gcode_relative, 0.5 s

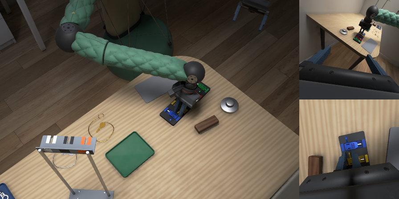R 850 -522 775, -1 -34 -94, -100 -3 2, 15. L 815 -32 896, 29 -88 -38, -92 -37 15, 110. Camera 1289 -1071 1963, -40 36 -84, 71 70 -4

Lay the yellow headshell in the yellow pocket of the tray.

T1 G91 G1 X-7.2 Y5.1 Z29.5 A0.8 B-1.2 C0.0 S15.4
